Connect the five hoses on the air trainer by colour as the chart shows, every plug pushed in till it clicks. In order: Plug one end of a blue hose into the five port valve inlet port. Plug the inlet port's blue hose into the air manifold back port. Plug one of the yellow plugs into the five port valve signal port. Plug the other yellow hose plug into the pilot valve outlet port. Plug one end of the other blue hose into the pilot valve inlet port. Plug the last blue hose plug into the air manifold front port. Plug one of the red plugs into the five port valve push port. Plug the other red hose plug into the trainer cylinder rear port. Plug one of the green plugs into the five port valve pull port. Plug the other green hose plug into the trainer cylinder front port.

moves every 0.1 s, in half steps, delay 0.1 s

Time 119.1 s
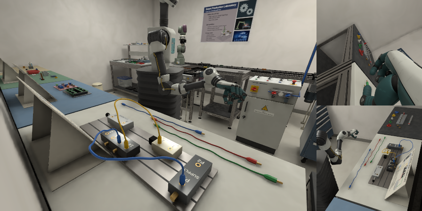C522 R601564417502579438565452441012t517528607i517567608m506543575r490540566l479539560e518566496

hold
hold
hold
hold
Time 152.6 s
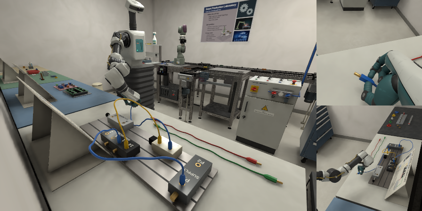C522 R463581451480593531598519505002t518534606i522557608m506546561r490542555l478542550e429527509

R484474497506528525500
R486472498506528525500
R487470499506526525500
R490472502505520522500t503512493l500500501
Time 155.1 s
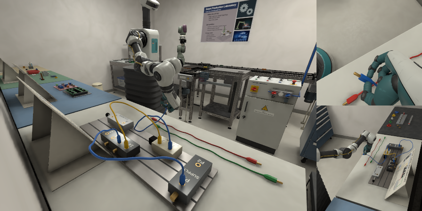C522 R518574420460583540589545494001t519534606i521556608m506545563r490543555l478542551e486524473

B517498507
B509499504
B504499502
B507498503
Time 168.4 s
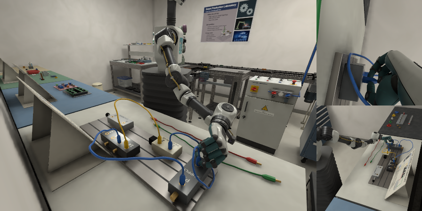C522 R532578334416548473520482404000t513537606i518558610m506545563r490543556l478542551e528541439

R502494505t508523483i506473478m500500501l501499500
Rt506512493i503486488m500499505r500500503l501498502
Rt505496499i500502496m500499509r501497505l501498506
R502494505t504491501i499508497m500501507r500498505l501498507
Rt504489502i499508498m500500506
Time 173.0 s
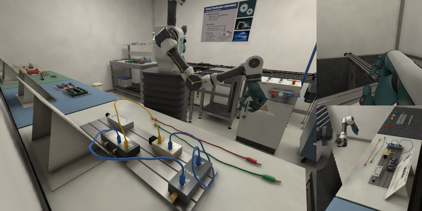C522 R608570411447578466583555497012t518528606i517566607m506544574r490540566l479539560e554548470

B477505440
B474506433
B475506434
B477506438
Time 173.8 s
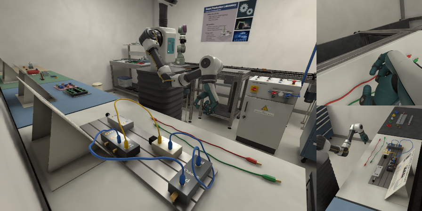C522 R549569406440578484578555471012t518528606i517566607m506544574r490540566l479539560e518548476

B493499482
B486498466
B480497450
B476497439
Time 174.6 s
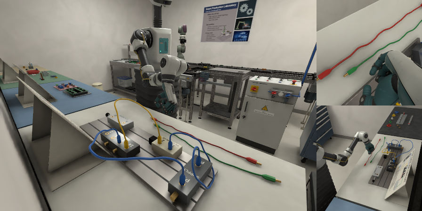C522 R495569411437578501568555451012t518528606i517566607m506544574r490540566l479539560e484548489

B487499468
B494499485
hold
hold
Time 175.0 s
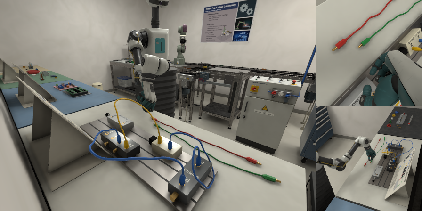C522 R480569416438578506564555446012t518528606i517566607m506544574r490540566l479539560e477548493

hold
hold
hold
R503496508502490496500
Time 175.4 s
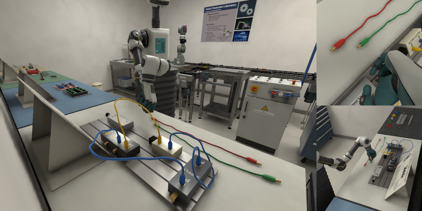C522 R481570415437578506564555446012t518528606i517566607m506544574r490540566l479539560e477548493

R510498507504480491500
R515502507506470487500
R517506506508464484500
R517512506508462484500
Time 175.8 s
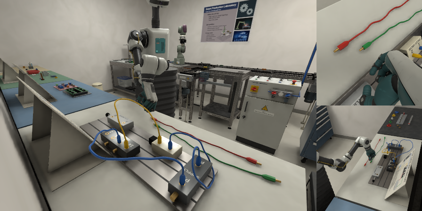C522 R483571416442582499574552458012t518528606i517566607m506544574r490540566l479539560e474549493

R517514506508462484500
R518516504507464481500
R518516504507464481500
R520518505507464479500
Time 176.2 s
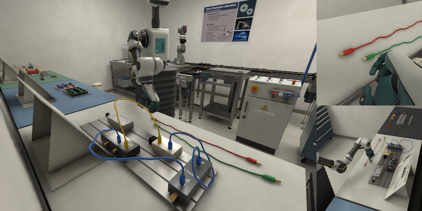C522 R487574416454588490588544482012t518528606i517566607m506544574r490540566l479539560e469549492

R519518507507464479500
R519518507506466478500
R519516507505466476500
R519516507505466474500
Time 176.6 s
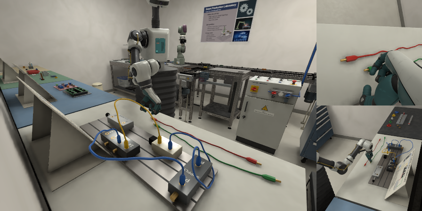C522 R491579416470594484595531506012t518528606i517566607m506544574r490540566l479539560e464549491

R518514508505468474500
R519510511505468474500
R518506513505468474500
R517500516506468472500
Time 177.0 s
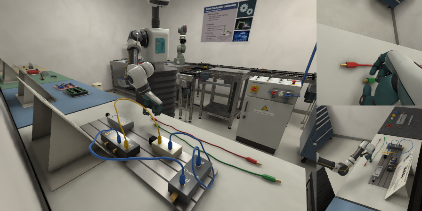C522 R496582417491598484595514529012t518528606i517566607m506544574r490540566l479539560e460548490

R515494520508468473500
R511484523510468478500
R509478524514468484500
R504476524514472493500
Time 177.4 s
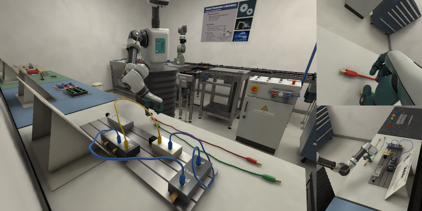C522 R499581421511599490587496550012t518528606i517566607m506544574r490540566l479539560e458545486

R502478521511478501500
R500484513507486503500
hold
hold
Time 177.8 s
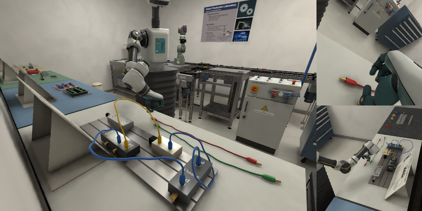C522 R500578424512599498579491561012t518528606i518566607m506544574r490540566l479539560e460542484

hold
hold
R500508504507500510500
R503518503514500517500
R507526503517500521500
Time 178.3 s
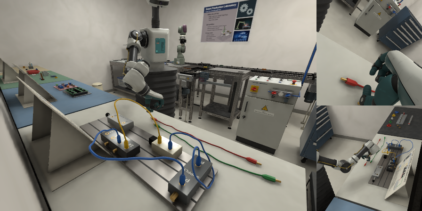C522 R499580425508600501579492560012t518528606i518566607m506544574r490540566l479539560e464540482

R505516503511500514500
R503506503506500507500
hold
hold
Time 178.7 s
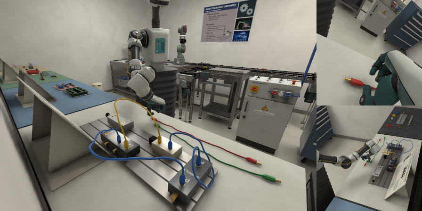C522 R500583425500600509580494560012t518528606i518566607m506544574r490540566l479539560e468537480

R500496504
hold
hold
hold
R501498503
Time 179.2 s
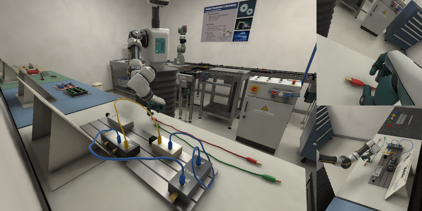C522 R500583425500600509580495560012t518528606i518566607m506544574r490540566l479539560e468538481

R501500503
hold
R500498504
hold
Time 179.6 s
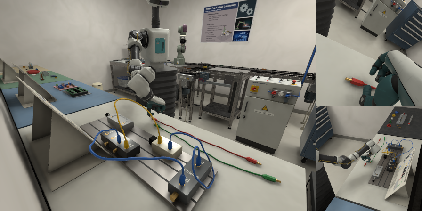C522 R500583425500600509580495560012t518528606i518566607m506544574r490540566l479539560e468538481

hold
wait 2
R501498503
R501500503
R501500503
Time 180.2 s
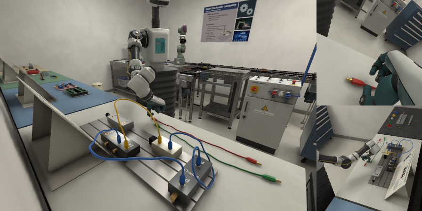C522 R500584425500600509580495560012t518528606i518566607m506544574r490540566l479539560e468538481

R501500503
hold
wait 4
R501498503
R501500503
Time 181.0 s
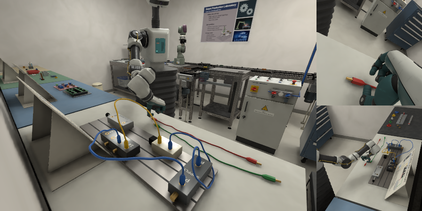C522 R500584425500600509580495560012t518528606i517566607m506544574r490540566l479539560e468537481

hold
R500498504
hold
hold
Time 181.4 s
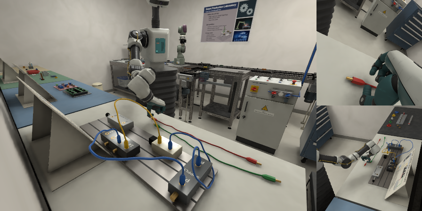C522 R500585425500600509580495560012t518528606i518566607m506544574r490540566l479539560e468538481

hold
R500506504
R501516507501500503500
R500524509504500506500
R500522509505498509500
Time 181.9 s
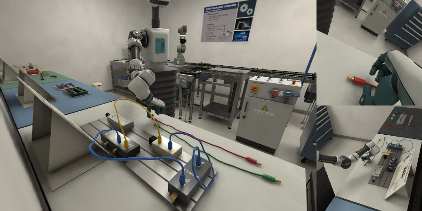C522 R500588426499600509580495560012t518528606i518566607m506544574r490540566l479539560e470538481

R501522507505498509500
R501520507507498510500
R500514504505500509500
R500510504504500506500
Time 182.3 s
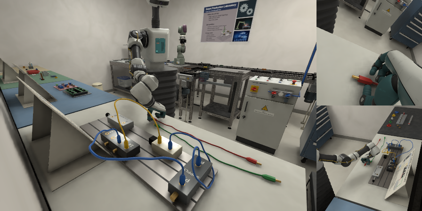C522 R499593427493599514580497560012t518528606i517566607m506544574r490540566l479539560e474534479

R501506503
R501504503499500502500
hold
hold
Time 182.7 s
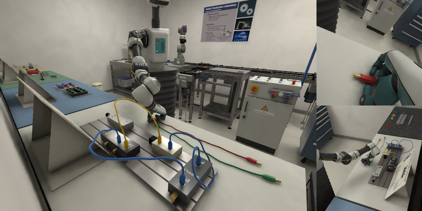C522 R499594426491599515580498560012t518528606i518566607m506544574r490540566l479539560e475532478

R500498504
Rt499499501
hold
Rt500504501i501496501
Rt500504500
Rt500504500i500495500
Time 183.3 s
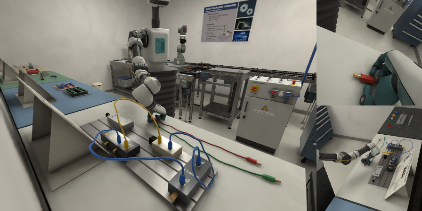C522 R499594426491599514580499560009t518529606i518564608m506544574r490540566l479539560e475532478

Ri500495500
Rt500502500i500495500
Rt500498500i500500499
Rt500501499i501498498l500500499
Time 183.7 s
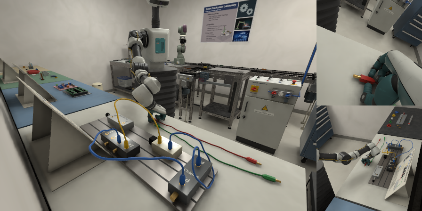C522 R499594426491599514580499560005t518532606i518559608m507544574r490540566l479539560e475532478

Rt500504498i501495497m500500497r500500497l501500497
Rt500506497i501493497
Rm500500497r500500497l501501497
Rt501507498i501493498m500500497r500500497l501500497
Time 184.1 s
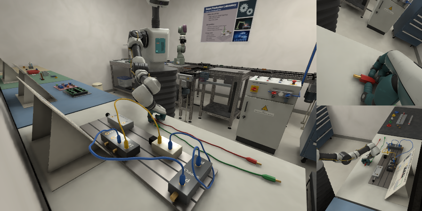C522 R499594426491599514580499560003t518533605i519558607m507544571r490540563l479539557e475533478

Rt501505499i501494499m500500497l500500498
Rt500502499i500497499m500500497r500500497l500500498
Rt500504498i501496498m500500497l500500498
Ri501495498m500500497r500501497l500501498
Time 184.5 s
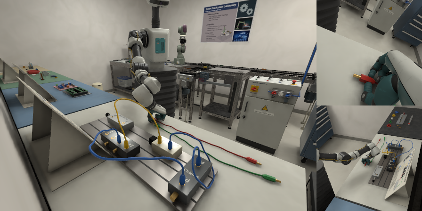C522 R499594426491599514580499560002t518534606i518558607m507544567r490540560l479540554e475532478

Rt500507496i501492496m500500497
R495496502495502496500t502515491i503485491m500501499r500501499l500501499
R491494500489502491500t502518489i504483489m500501499r500501499l500501499
R483488503484504488500t501513493i502488493m500501498l500501499
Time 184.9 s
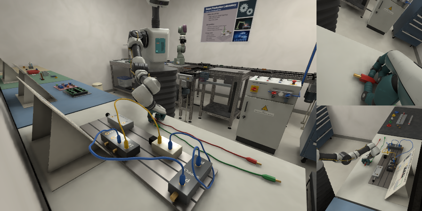C522 R499594426493599513580498560001t518534605i519557607m507544565r490541558l478541552e472536480

R481482509482504487500t501510495i502491496r499501499l500501499
R477476516480502486500t501511494i500489494r499501499
R478472519477498483500t503514492i498487493
R476468520474498479500t503517490i501484491r500501499
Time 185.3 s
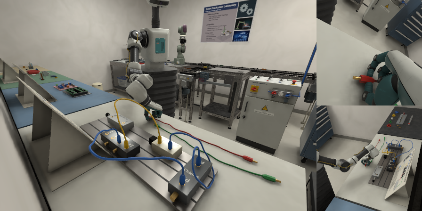C522 R495591427502600499581499559001t517535606i520557607m507545563r490542556l478542551e459547488

R470462517472498479500t503519488i503483489
R454450503474496475500t503522486i504481487
R443440485477492474500t504524483i505479485
R429432467479492475500
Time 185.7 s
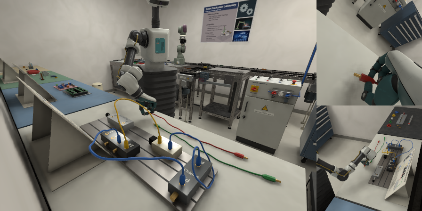C522 R488583428517597481579498561001t518535605i519556607m507545563r490543556l478542551e439548494

R425430461480494476500t503525483i505477484
R420434463481496478500
R418440469483498479500t503523485i505479486
R425452476485500484500t503519488i504482489m500500499l500500499
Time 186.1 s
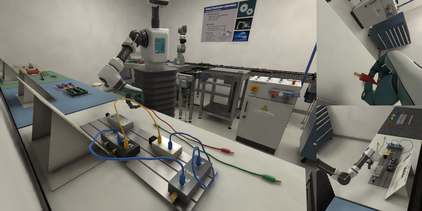C522 R473570420533589469576494565000t518536605i519556607m507545563r490543556l478542551e419535492

R440468486490500489500t502515491i503485492m500501498r500501498
R467484496t501512494i502488495m500501499r500501499
Ri502488494
R501496503m500500501
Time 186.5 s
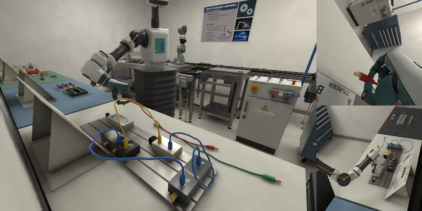C522 R463565417539585464576493565002t518535606i519557608m507546561r490544555l478542550e412529493

hold
hold
hold
Rt504513493i497488492m500499501r500500501l501500501
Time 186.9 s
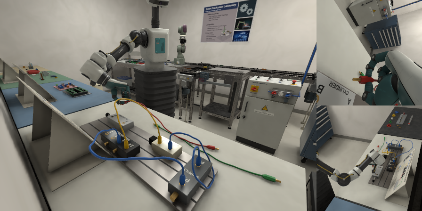C522 R463565417539585464576493565001t517535606i524556608m507546562r490544555l478542550e412529493

R499498502
hold
Ri502488494
hold
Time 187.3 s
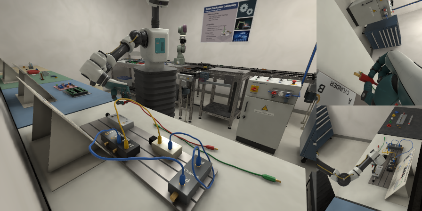C522 R463565417539585464576493565001t519534606i518556608m507545563r490544556l478542551e412529493

hold
B501501500
B508503500
B518507500
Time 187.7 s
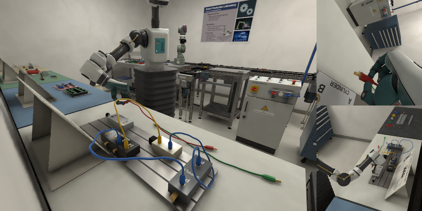C522 R463565417539585464576493565001t519534606i518557608m507545563r490544556l478542551e413529492

B529512501
B536515502
B540517502
B539517501
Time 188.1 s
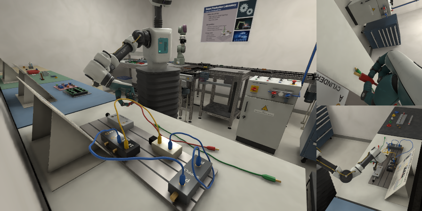C522 R474565408539585464575493565001t519534606i518557608m507545563r490544556l478542551e426530482

B533514501
B524510501
B514506501
hold
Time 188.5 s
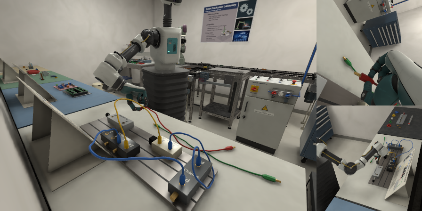C522 R486565398539585465575493566001t519534606i518557608m507545563r490544556l478542551e434529475

hold
hold
hold
hold
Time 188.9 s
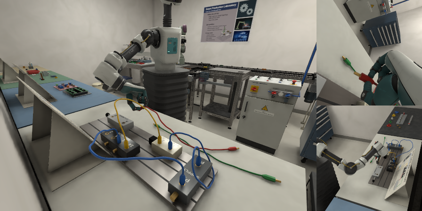C522 R485565399539585464575493566001t519534606i518557608m507545563r490544556l478542551e435529474

R507498499
hold
hold
hold
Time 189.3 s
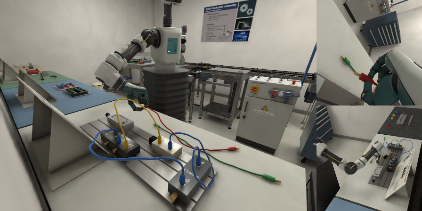C522 R486565399539585465575493566001t519534606i518557608m507545563r490544556l478542551e435529474

hold
hold
hold
R473490496498502499500
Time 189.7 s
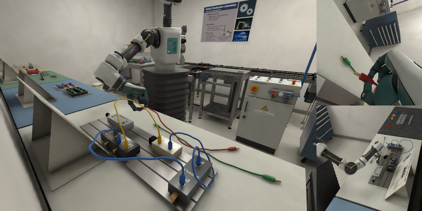C522 R486565399539585465575493566001t519534606i518557608m507545563r490544556l478542551e435529474

R440486488496504498500
R415482470492512498500
R409486454488520497500
R416494435484528497500
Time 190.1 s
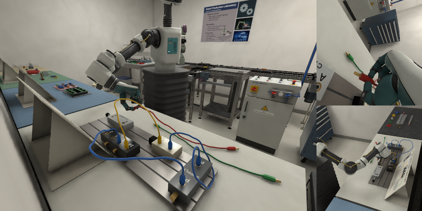C522 R474563394538583460579494562001t519534606i518557608m507545563r490544556l478542551e430523474

R428506423482532496500
R445516418481534498500t501514493i503487492
R464522420481534498500t501517491i503484490
R490522427483530499500t501519489i504482488
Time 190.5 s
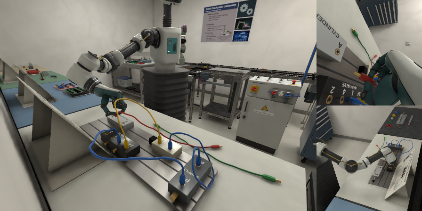C522 R459565378529577443590498544001t519534606i518556608m507545563r490544556l478542551e434522470

R507518442487524499500t502522486i505480485
R513508466492514498500t503523484i505478483
Rt503526482i506476481
Rt503524484i506477483
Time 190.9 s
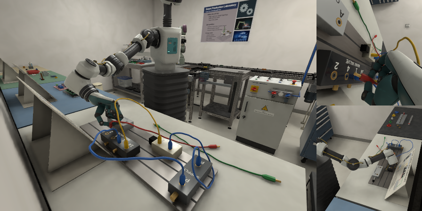C522 R459568367522572434595499531000t518535605i519556608m507545563r490544556l478542551e439524467

Rt502520488i504480486m500501499r500500499l500500499
Rt502516491i504483490m500501498r500501498l500501498
Rt501512494i503487493
Rr499500500l500500501
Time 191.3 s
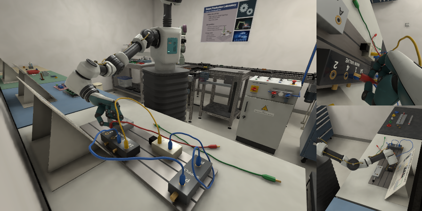C522 R459568367522572434595500531001t518535606i518556608m507546561r490544555l478543550e439524467

R503494503t501513493m500500501l500499501
hold
R503494503
hold
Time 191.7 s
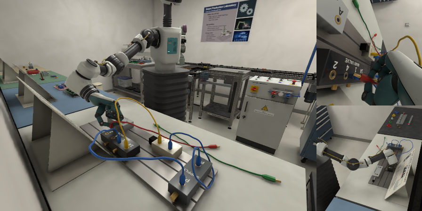C522 R459568367522572434595500531001t518535606i518556608m507546562r489544555l477542550e439524467

hold
hold
hold
hold
hold
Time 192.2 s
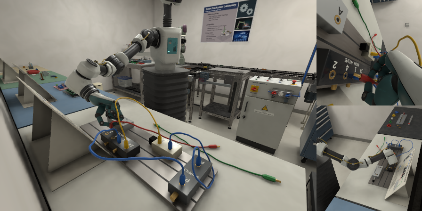C522 R459568367522572434595500531001t518535606i518556608m507546562r489544555l477542550e439524467

R509508484499502502500
R518520466
R521526468t502515492i503485491m500499501
R515522481t502517490i504483489
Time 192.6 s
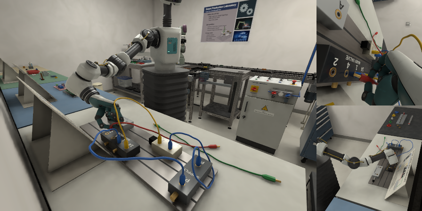C522 R461571363521572434595500531001t518535606i518556608m507546562r489544555l477542550e449521460

R510520493t502517491e553444452
R510512502t502515492i503486491m500500499e539452463
R507506508t502514493i503486492e514482489
Rt502516491i503485491e498508504
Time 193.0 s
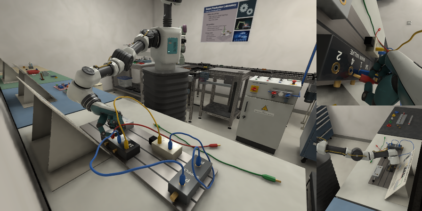C522 R463575360521572434595500531001t518535606i519556608m507545562r489544555l477542550e456514453

Rt502519489i504482489
Rt503521487i505480486m500500501
Rt503524485i505478484
Rt504526483i506477482
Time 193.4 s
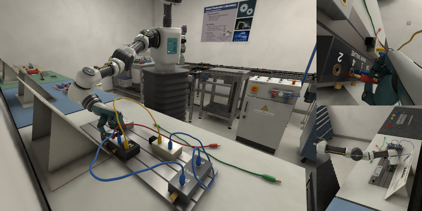C522 R463575360521572434595500531001t517535606i519556608m507545562r489544555l477542550e456515454

Rt504527482i506476481
hold
Rt504526482
hold
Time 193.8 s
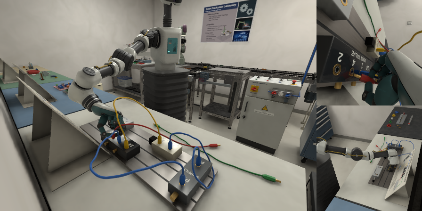C522 R463575360521572434595500531000t517535606i519556608m507545563r489544555l477542550e456515454

hold
hold
hold
hold
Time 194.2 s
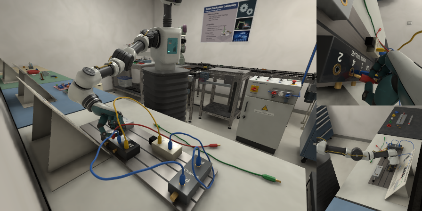C522 R463575360521572434595500531000t517535606i519556608m507545563r489544555l477542550e456515454

hold
hold
hold
R504498506498502499500
